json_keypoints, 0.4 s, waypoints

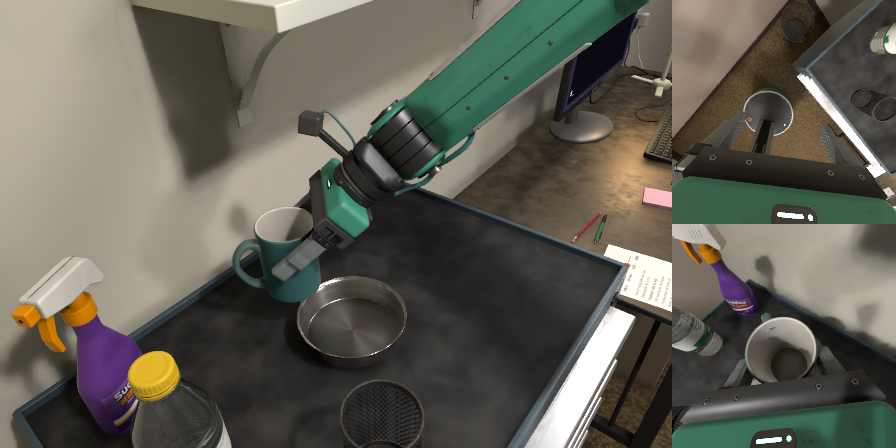R 631 -618 133, 75 13 -65, 17 -98 0, 76. L 492 -96 288, 0 0 -100, 0 -100 0, 110. Camera 496 -135 526, 11 -80 -59, -99 -9 -7
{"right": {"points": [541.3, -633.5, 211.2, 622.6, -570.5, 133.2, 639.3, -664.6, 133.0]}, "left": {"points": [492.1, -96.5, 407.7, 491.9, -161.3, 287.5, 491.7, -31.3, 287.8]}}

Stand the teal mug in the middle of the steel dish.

{"right": {"points": [469.4, -611.1, 197.6, 551.3, -552.6, 119.4, 566.5, -636.9, 119.2]}, "left": {"points": [491.8, -95.6, 407.8, 491.8, -160.5, 287.7, 491.6, -30.5, 287.8]}}
